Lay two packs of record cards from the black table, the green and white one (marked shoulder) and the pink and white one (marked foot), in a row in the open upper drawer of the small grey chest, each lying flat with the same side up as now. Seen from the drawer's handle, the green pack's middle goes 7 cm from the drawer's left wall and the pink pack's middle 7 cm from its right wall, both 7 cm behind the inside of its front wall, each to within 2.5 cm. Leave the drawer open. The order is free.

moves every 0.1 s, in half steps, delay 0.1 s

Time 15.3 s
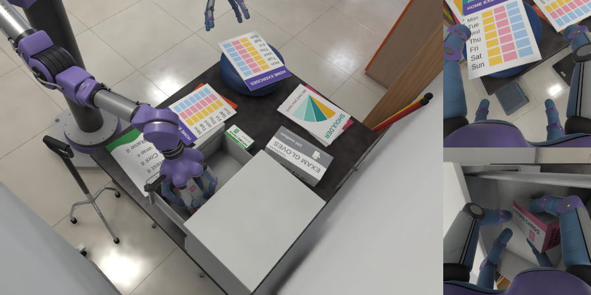C560 R508745343538586465504536593055t500473675i548495678m495547678r474500674 L534763560531567432438460433196t500610679i610500679m500390679r390500679

R500518500508500507500
R500516502506500507500
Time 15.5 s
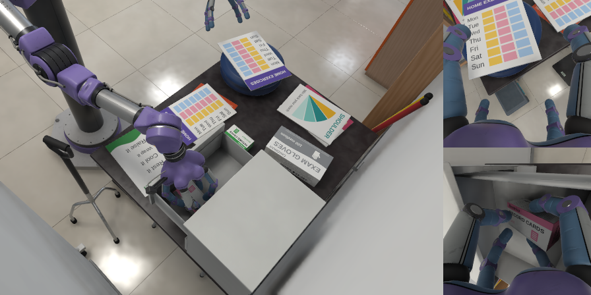C560 R508747343535588467503534594055t500473675i548495678m495547678r474500674 L534763560531567432438460433196t500610679i610500679m500390679r390500679

R498518502506500507500
R498512502
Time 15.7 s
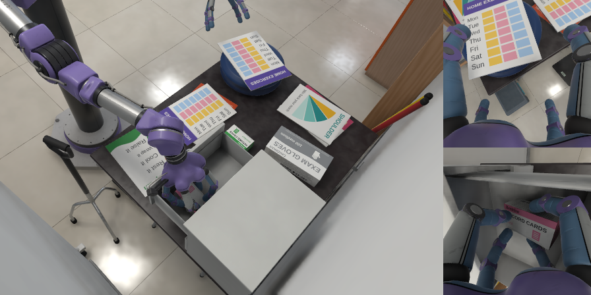C560 R508749343533589469502532595055t500473675i548495678m495547678r474500674 L534763560531567432438460433196t500610679i610500679m500390679r390500679

hold
hold
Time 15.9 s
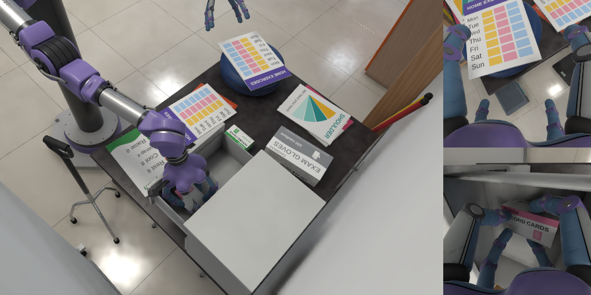C560 R508751343531590471501530595055t500473675i548495678m495547678r474500674 L534763560531567432438460433196t500610679i610500679m500390679r390500679

hold
hold
